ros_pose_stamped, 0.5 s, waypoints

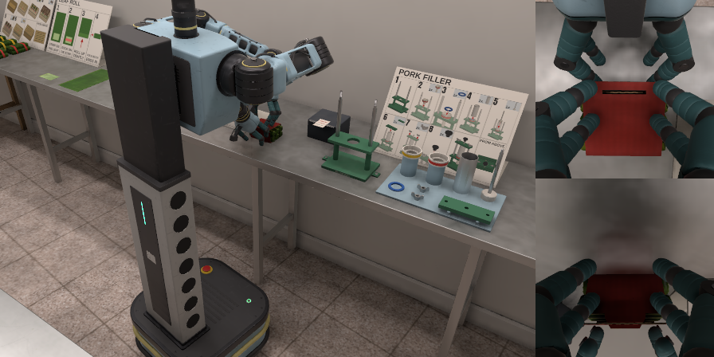R 347 37 811, 55 10 -83, -17 99 0, 49, tips 19 -33 131, 19 33 131, -19 33 131, -19 -33 131. L 385 44 857, -34 -6 -94, -17 98 0, 49, tips 19 33 131, 19 -32 131, -19 -33 131, -19 33 131. Base. Camera -738 -1045 1639, 61 57 -55, 69 -73 0
right_pose: {position: {x: 0.3468, y: 0.0366, z: 0.8106}, orientation: {x: -0.083, y: 0.953, z: 0.025, w: 0.290}}
right_gripper: {position: 0.0493}
right_thumb: {thumb_x: 0.0185, thumb_y: -0.0329, thumb_z: 0.1311}
right_index: {index_x: 0.0186, index_y: 0.0327, index_z: 0.1308}
right_middle: {middle_x: -0.0186, middle_y: 0.0333, middle_z: 0.1310}
right_ring: {ring_x: -0.0186, ring_y: -0.0331, ring_z: 0.1309}
left_pose: {position: {x: 0.3853, y: 0.0441, z: 0.8566}, orientation: {x: 0.086, y: -0.981, z: 0.015, w: 0.173}}
left_gripper: {position: 0.0490}
left_thumb: {thumb_x: 0.0186, thumb_y: 0.0329, thumb_z: 0.1313}
left_index: {index_x: 0.0186, index_y: -0.0323, index_z: 0.1306}
left_middle: {middle_x: -0.0186, middle_y: -0.0329, middle_z: 0.1312}
left_ring: {ring_x: -0.0186, ring_y: 0.0333, ring_z: 0.1312}
base: {forward: 0.0000, left: 0.0000, turn_left: 0.000}

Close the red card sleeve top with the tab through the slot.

right_pose: {position: {x: 0.3490, y: 0.0373, z: 0.8058}, orientation: {x: -0.083, y: 0.953, z: 0.025, w: 0.290}}
right_gripper: {position: 0.0500}
right_thumb: {thumb_x: 0.0185, thumb_y: -0.0333, thumb_z: 0.1310}
right_index: {index_x: 0.0186, index_y: 0.0330, index_z: 0.1308}
right_middle: {middle_x: -0.0186, middle_y: 0.0336, middle_z: 0.1310}
right_ring: {ring_x: -0.0186, ring_y: -0.0328, ring_z: 0.1310}
left_pose: {position: {x: 0.3900, y: 0.0454, z: 0.8466}, orientation: {x: 0.086, y: -0.981, z: 0.015, w: 0.173}}
left_gripper: {position: 0.0500}
left_thumb: {thumb_x: 0.0186, thumb_y: 0.0334, thumb_z: 0.1313}
left_index: {index_x: 0.0186, index_y: -0.0324, index_z: 0.1306}
left_middle: {middle_x: -0.0186, middle_y: -0.0339, middle_z: 0.1316}
left_ring: {ring_x: -0.0186, ring_y: 0.0345, ring_z: 0.1315}
base: {forward: 0.0000, left: 0.0001, turn_left: 0.000}
